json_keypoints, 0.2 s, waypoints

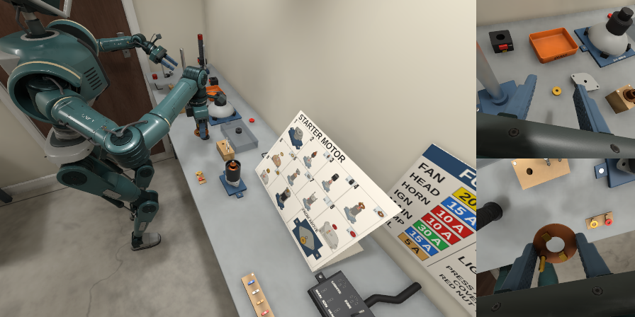R 451 -280 159, -1 1 -100, -2 -100 -1, 51. L 455 334 163, 71 -41 -57, -50 -86 0, 49. Base. Camera 330 -933 673, 28 64 -71, 93 -37 3
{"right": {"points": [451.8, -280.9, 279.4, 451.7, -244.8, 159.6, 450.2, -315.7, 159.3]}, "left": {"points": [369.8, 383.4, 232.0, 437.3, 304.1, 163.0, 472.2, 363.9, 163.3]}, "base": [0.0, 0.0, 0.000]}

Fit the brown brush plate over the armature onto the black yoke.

{"right": {"points": [481.5, -362.0, 282.7, 461.6, -334.0, 162.9, 499.0, -389.7, 162.5]}, "left": {"points": [370.9, 383.3, 233.2, 437.3, 304.0, 163.1, 472.8, 363.5, 163.7]}, "base": [0.4, -1.0, 0.000]}
